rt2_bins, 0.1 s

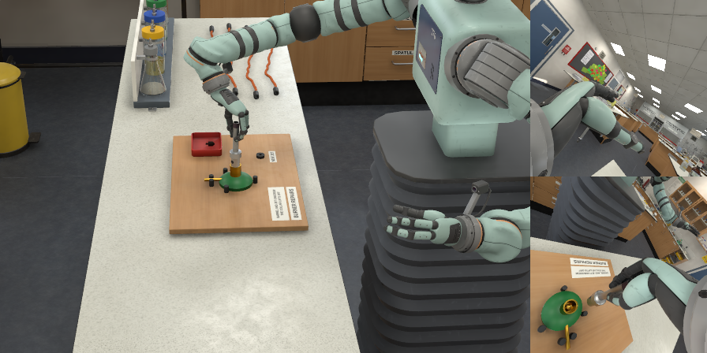R 468 -152 172, 0 1 -100, -65 76 1, 6, tips 13 29 104, 20 47 105, 5 48 105. L 234 485 347, 92 -37 11, -32 -90 -30, 81, tips 13 10 103, 18 -89 104, 3 -89 105. Base. Camera 556 1698 1145, -7 -86 -51, -100 8 1

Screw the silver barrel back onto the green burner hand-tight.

0 128 119 127 127 129 147 255 128 128 128 128 128 128 128 128 128 128 128 128 128 128 128 0 128 128 128 128 128 128 128 128 128 128 128 128
